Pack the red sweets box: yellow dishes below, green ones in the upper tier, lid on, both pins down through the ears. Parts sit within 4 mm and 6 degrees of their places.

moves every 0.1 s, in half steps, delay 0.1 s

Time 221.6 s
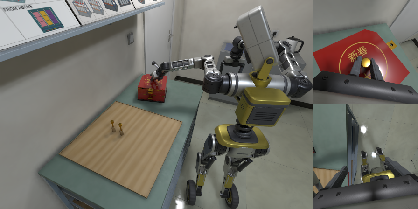C539 R622631492500600500600500493110e692588501 L495670545461575553581500559025e587616513

L498504501496500497500
L498502501
L500502500
hold
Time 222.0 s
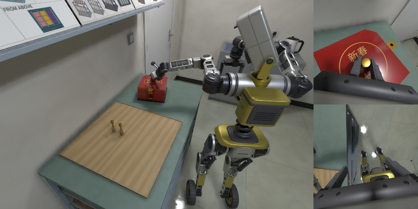C539 R622631492500600500600500493110e692588501 L494671545462576552581500559025e586616513

hold
L500502500500500500511
hold
hold
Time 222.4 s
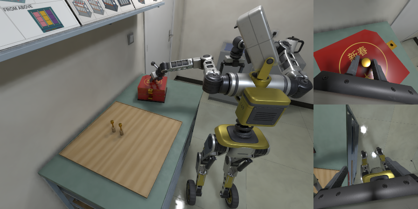C539 R622631492500600500600500493110e692588501 L494671545462576552581500559036e586616513

hold
L500498500
L500484500
L500468500
L502462499
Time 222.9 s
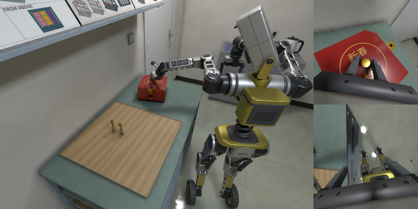C539 R622631492500600500600500493110e692588501 L494668545462576552581500559036e586614513

L501464497
L497472490497500499500
L489482476
L475492445495500496500e472482503
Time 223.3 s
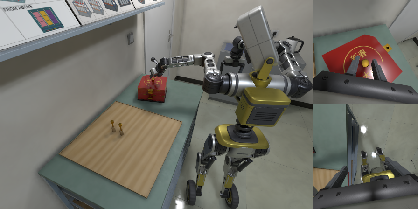C539 R622631492500600500600500493110e692588501 L494662542462577551581501559036e586611513

L464498415492500493500e450482504
L458502400491500491500e438486504
L455502395489502492500
L454500393489502492500
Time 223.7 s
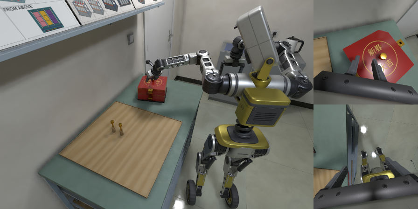C539 R622631492500600500600500493110e692588501 L485662523466582546581500559036e573608513

L454502393489500492500
L457502394489500492500
L457502394489500492500
L454502393489500492500
